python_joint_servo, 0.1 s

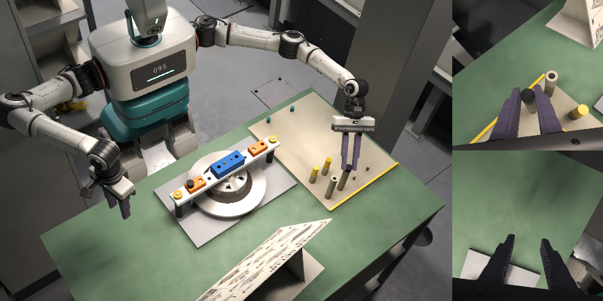R joints 134 49 -126 87 -63 91 103, 484 -331 214, 0 0 -100, -96 -28 0, 45. L joints 88 49 -80 49 -72 63 -40, 704 386 142, 53 -37 -77, -57 -82 0, 23. Torso joints 373. Base. Camera 1218 -507 1414, -49 37 -79, 56 83 3
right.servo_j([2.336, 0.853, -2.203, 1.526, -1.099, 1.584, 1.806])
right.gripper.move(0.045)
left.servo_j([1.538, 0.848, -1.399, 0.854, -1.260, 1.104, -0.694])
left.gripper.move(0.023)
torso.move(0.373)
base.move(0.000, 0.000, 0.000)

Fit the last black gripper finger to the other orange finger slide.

left.servo_j([1.542, 0.848, -1.399, 0.854, -1.261, 1.107, -0.692])
left.gripper.move(0.000)
